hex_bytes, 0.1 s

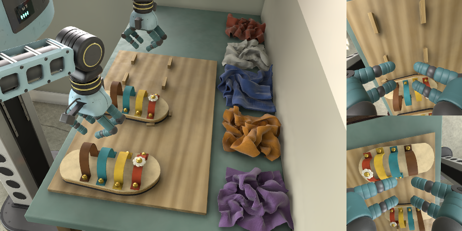R -160 522 485, 0 100 -1, -95 0 31, 20, tips 19 -18 109, 19 18 109, -19 18 109, -19 -18 109. L -73 533 874, 1 100 -1, 94 -1 -34, 26, tips 19 21 109, 19 -21 109, -19 -21 109, -19 21 109. Base. Camera 663, 3 69 72, 100 -4 0

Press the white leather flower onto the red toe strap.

800800800800800800D2C80080080080080080080080080080080080089B7B27E77FF7FF70EC2C800800800800800800800800800800800800800800800
